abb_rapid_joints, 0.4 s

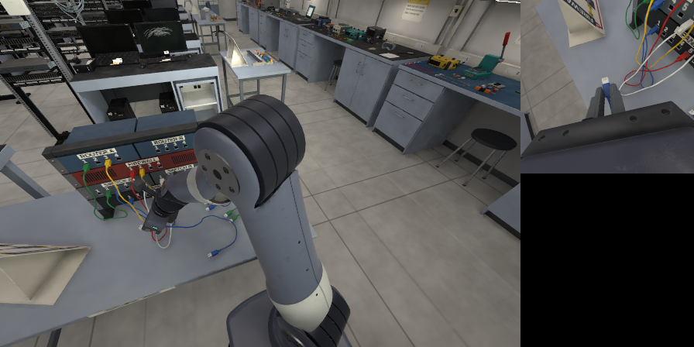R joints -31 28 102 57 29 -85, 439 336 207, 22 61 -76, 94 -34 0, 13. Torso joints 525. Base. Head -20 45. Camera 17 126 753, 66 -24 -71, -34 -94 0
MoveAbsJ [-31.2,28.1,101.5,56.7,28.9,-84.8], vmax, fine, tool0;
g_MoveTo 13.3;
Set_torso [524.8];
Set_base [0.0,0.0,0.0];
Set_head [-20.1,45.0];

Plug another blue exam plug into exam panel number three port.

MoveAbsJ [-35.9,36.1,89.8,26.9,23.4,-40.8], vmax, fine, tool0;
g_MoveTo 0.3;
Set_base [0.0,-0.1,0.0];
